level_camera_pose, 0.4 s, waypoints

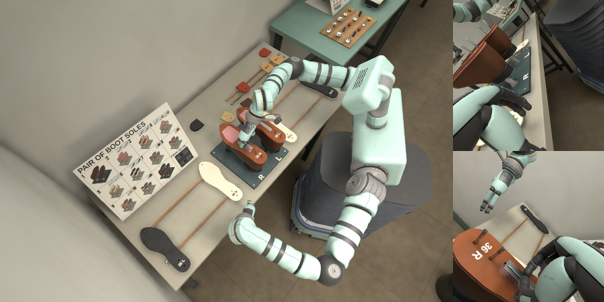R 69 972 550, 1 100 0, -67 1 -74, 0, tips 15 29 91, 16 44 92, 6 38 54. L 79 1082 293, 0 100 0, -22 0 -98, 63, tips 13 -1 105, 18 -77 105, 3 -77 105. Base. Camera 1158, 0 88 47, 100 1 0
R517743388501600500433501426000t500500500i500500500m500500500 L520770323500600500478500402063t500500500i500500500m500500500 B500500500

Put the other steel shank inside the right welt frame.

Rt501505498i500497498 Lt500501500
